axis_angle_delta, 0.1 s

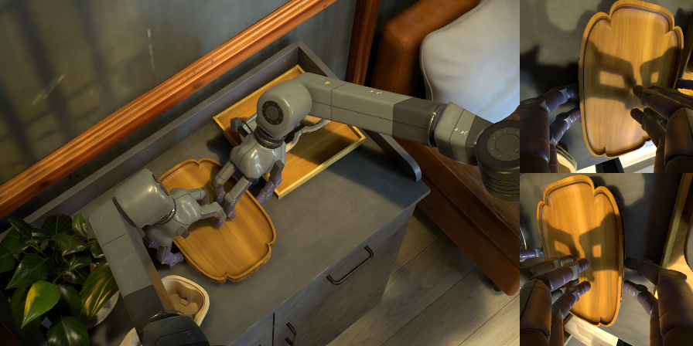R 776 39 845, -1 43 -90, 1 -90 -43, 55, tips 22 -37 176, 22 37 176, -22 36 176, -22 -38 176. L 777 160 845, 0 -29 -96, 0 -96 29, 85, tips 22 53 176, 22 -51 176, -22 -51 176, -22 53 176. Camera 136 494 2431, 37 -29 -88, -62 -78 0

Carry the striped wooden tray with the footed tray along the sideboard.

right position: -0.2 1.2 -0.9; rotation: -0.40 -0.45 -0.80 0.9; gripper: 3.9; thumb: 0.0 0.1 0.0; index: 0.0 -0.9 -0.1; middle: 0.0 -0.4 -0.1; ring: 0.0 -1.6 0.0
left position: -0.1 -1.3 -0.8; rotation: 0.29 -0.93 -0.21 0.4; gripper: 7.0; thumb: 0.0 0.0 0.0; index: 0.0 0.7 -0.1; middle: 0.0 0.7 0.0; ring: 0.0 1.7 -0.2
